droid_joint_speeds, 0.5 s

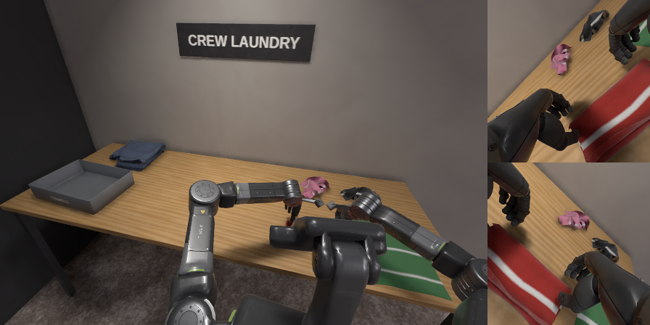R joints 104 33 -87 88 -115 70 -131, 642 -116 57, -3 0 -100, 99 17 -3, 35, tips 15 23 124, 21 72 125, 4 74 125, -12 74 122, -28 76 109. L joints 115 25 -103 86 71 -64 62, 638 71 57, -3 1 -100, -99 11 3, 36, tips 15 -23 124, 21 -74 125, 4 -74 125, -12 -75 122, -28 -76 110. Torso joints 156. Base. Camera -109 71 733, 83 26 -50, 31 -95 2

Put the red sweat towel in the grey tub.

[-0.10, -0.03, -0.04, -0.08, -0.06, -0.09, -0.01, 0.61, 0.000, 0.000, 0.001, 0.000, 0.001, -0.001, 0.002, -0.002, 0.001, 0.000, 0.000, 0.000, 0.000, 0.000, 0.000, -0.12, -0.04, -0.02, -0.08, -0.08, 0.08, 0.01, 0.62, 0.001, 0.000, -0.001, 0.000, 0.003, 0.000, 0.000, 0.001, 0.000, 0.000, 0.000, 0.000, 0.002, 0.002, 0.000, 0.000, 0.000, 0.000, 0.000]
